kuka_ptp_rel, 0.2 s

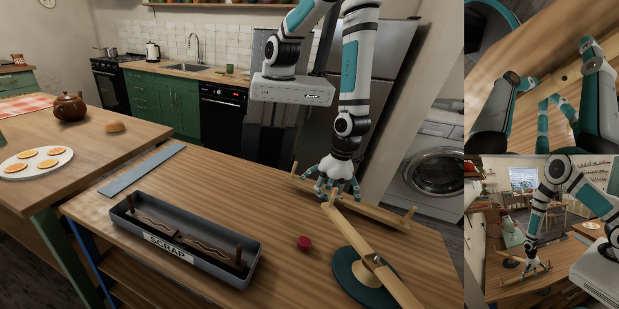R joints -26 43 119 0 19 49, 450 191 39, 0 0 -100, 92 -39 0, 25, tips 0 -22 145, 92 -30 144, 9 17 144, -9 17 144, -93 -30 144. Torso joints 822. Camera 1040 -64 510, -85 -10 -52, -15 99 4

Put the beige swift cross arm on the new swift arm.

PTP_REL {A1 -0.04, A2 -2.18, A3 0.76, A4 0.00, A5 1.43, A6 0.04}
GRIP(10.0)
SET_index({index_x -1.6, index_y 0.5, index_z 0.7})
SET_middle({middle_x 0.3, middle_y -1.1, middle_z 0.1})
SET_ring({ring_x -0.9, ring_y -0.1, ring_z 1.0})
SET_little({little_x 1.4, little_y 0.4, little_z 0.7})
